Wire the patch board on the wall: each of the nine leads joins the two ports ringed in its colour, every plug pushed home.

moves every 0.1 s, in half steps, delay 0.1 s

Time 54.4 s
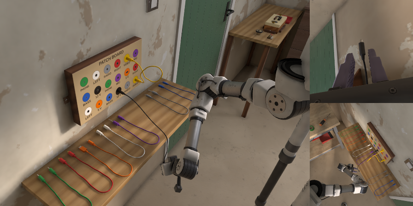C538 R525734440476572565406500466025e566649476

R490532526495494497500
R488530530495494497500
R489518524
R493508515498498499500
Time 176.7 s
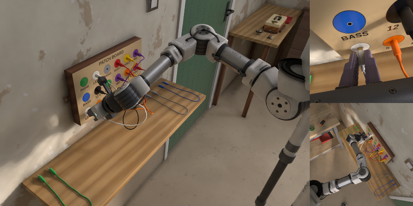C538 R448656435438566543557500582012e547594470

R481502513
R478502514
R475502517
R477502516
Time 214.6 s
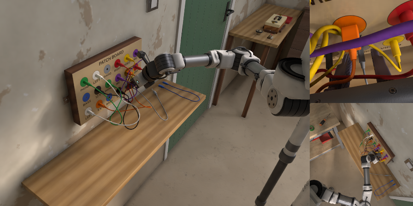C538 R481656484442571540557499582034e598625494

R528486482499502502500
R553482471
R578484465499502497500e550498501
R592492476499506497500
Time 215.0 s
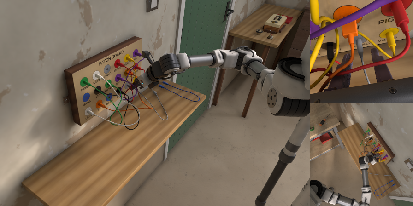C538 R488654480442571540557500582034e603624495

R597504505498508499500
R589518536498512499500
R575532561498514499500e590522482
R561544574500516500500e576528478
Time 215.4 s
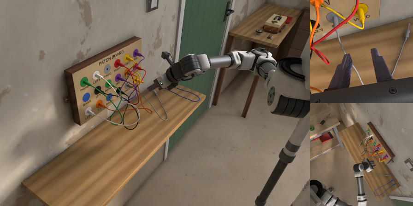C538 R508654481445572543562500578034e621625494

R548556577502516501500e564532476
R535562578502516501500e548534478
R521568578502516501500
R507572576502514501500
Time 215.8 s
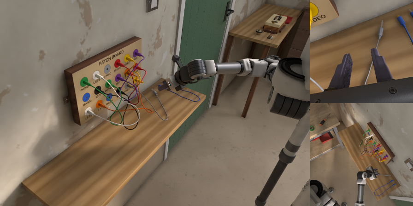C538 R518666497450571550571501570034e635632489

R490572575502512501500
R478562567502510501500
R474546552502506501500e471526500
R478530534502504501500
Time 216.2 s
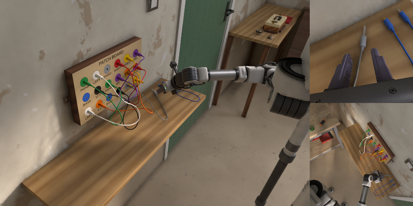C538 R517681514455570555577500563034e634639487

R489512515
hold
R500498500
hold
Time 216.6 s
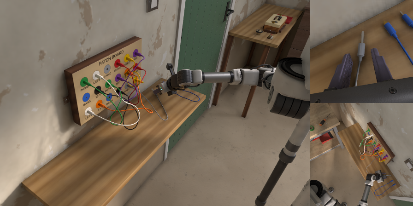C538 R514685518455570556579500562034e631641487

hold
hold
hold
R498502499
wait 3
R492512512498500499500
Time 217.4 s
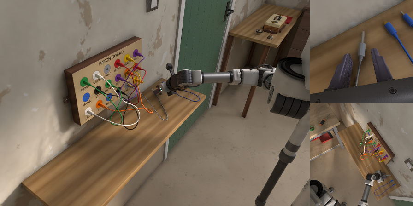C538 R514685518455570556579500562034e630641487

R484526521497502497500
R483528518
R489522510
R497512505
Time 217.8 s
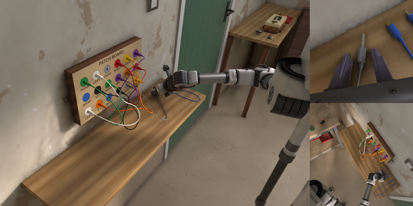C538 R511690521457571556579500561034e627642488

hold
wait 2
R500502500500500500466
hold
hold
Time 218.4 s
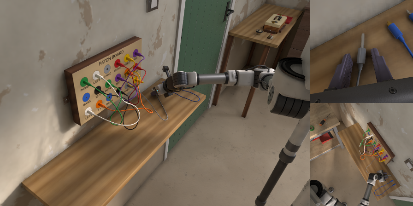C538 R511691522457571556579500561034e626643488

hold
hold
hold
R501500503
R503492499
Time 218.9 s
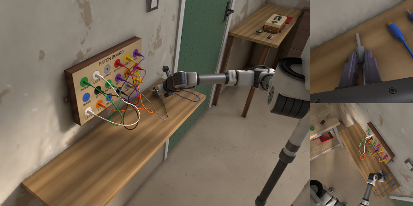C538 R511691522457571556579500561013e626643488

R504482495
R507472490
R511470485
R511476485
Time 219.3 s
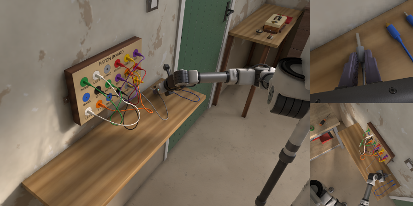C538 R512687521457571556579500561013e627641488

R508484486
R506492492
Re501504498
hold
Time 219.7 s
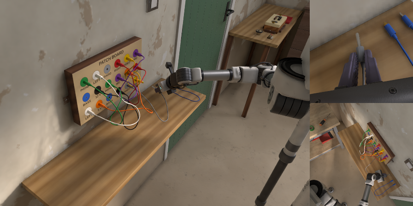C538 R514683518457571556579500561013e629639488

hold
R505476494498496499500
R514450484498492499500
R517426477498488499500e529460504
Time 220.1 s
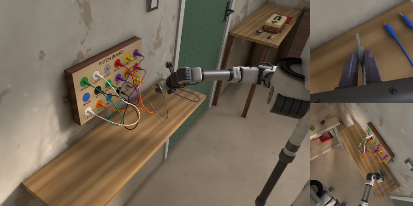C538 R514682517456571555578500562013e630638488

R517414473498486499500e527454504
R516406470498488499500e524448505
R512406468498488499500e515444505
R509406467498490499500e511446505
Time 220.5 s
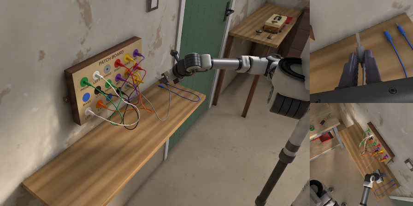C538 R518663512452572550572500569013e636628489

R504406467500490500500e506446505
R499408464501490498500e497448505
R494408460499490497500
R490410456498492499500
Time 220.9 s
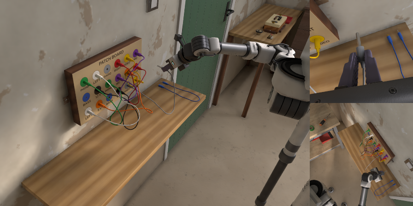C538 R519643504449573546566500575013e637616491

R486416449500492500500
R478422442500492500500
R470430436498494499500
R462442430500496500500e436456510
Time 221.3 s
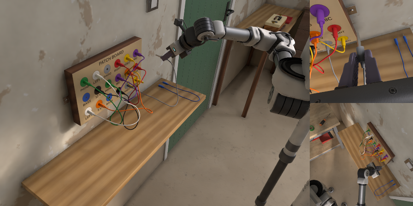C538 R516624492446573542561500579013e632604492

R456456423500496500500
R449470419500496500500
R445482420499496502500
R440498420501496503500
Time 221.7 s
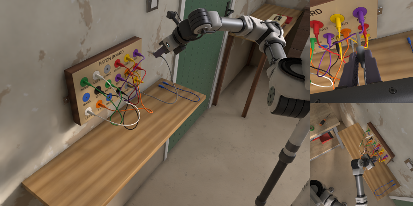C538 R507614476445574540559500581013e616594494

R437508422
R431518429501498503500
R427526438503498503500e404494484
R422534455503500503500
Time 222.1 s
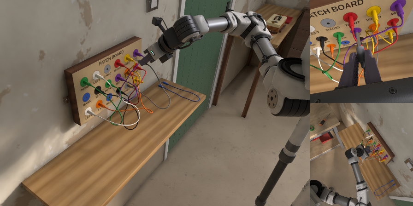C538 R493615459444572540558500582013e596587492

R419536476504500506500
R429528496504498506500
R447518511502498505500
R472508513
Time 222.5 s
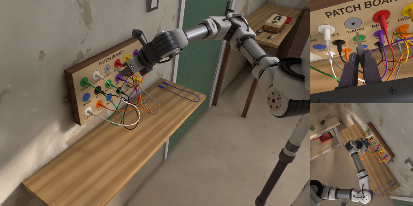C538 R476622452441570541557500582013e578588488

R491504505501500503500
hold
R502500501
hold
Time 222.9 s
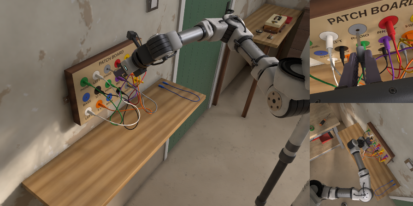C538 R473623454440568542557500582013e577589488

hold
hold
R497500503
R492502507
